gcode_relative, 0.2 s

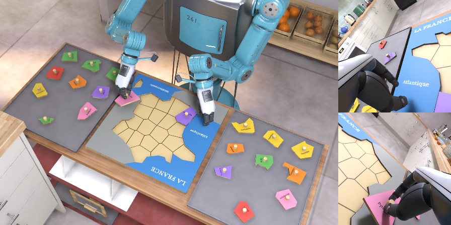R 483 -162 84, 2 0 -100, 100 -4 2, 2, tips 16 35 125, 16 59 126, 7 45 62. L 449 156 77, 0 1 -100, -70 -72 -1, 14, tips 16 -26 124, 15 -68 126, 7 -43 72. Base. Camera 1258 395 1281, -52 -25 -81, -45 90 1

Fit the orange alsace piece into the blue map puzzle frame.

T1 G91 G1 X-20.7 Y49.7 Z-0.3 A-0.1 B-0.1 C2.9 S0.0
T2 G91 G1 X10.4 Y49.3 Z-0.2 A-0.4 B0.1 C10.4 S14.2
T2 M100 (middle) 0.0 0.1 1.1
